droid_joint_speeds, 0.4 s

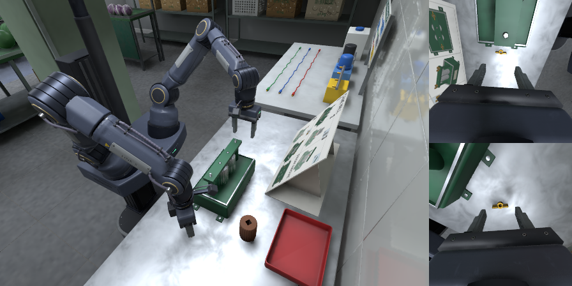R joints -3 31 -6 99 -22 52 -32, 475 -243 61, 0 0 -100, 70 -72 0, 64. L joints 10 35 38 87 -40 78 -53, 496 139 158, 0 0 -100, -100 2 0, 64. Torso joints 450. Base. Camera 757 -508 710, -40 64 -66, 87 48 -6

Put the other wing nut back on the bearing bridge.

[0.00, 0.00, 0.00, 0.00, 0.00, 0.00, 0.00, 0.41, 0.10, 0.25, -0.10, 0.24, -0.25, -0.41, 0.16, 0.41, 0.000, 0.000, 0.000, 0.000]
